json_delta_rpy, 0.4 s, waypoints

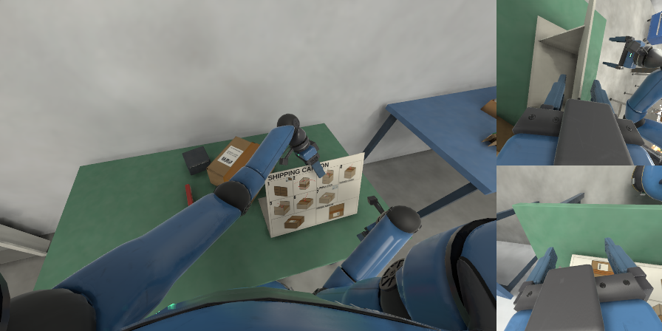R 297 -498 103, 14 -22 -97, -32 91 -25, 94. L 502 -301 238, -35 -56 -75, -85 -15 50, 50. Base. Camera 105 -6 818, 61 -5 -79, -7 -100 0

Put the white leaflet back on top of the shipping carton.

{"right": {"position": {"x": 0.0, "y": 0.3, "z": 0.1}}, "left": {"position": {"x": 22.0, "y": 37.2, "z": 47.8}}, "base": {"forward": -0.1, "left": -0.1, "turn_left": 0.0}}
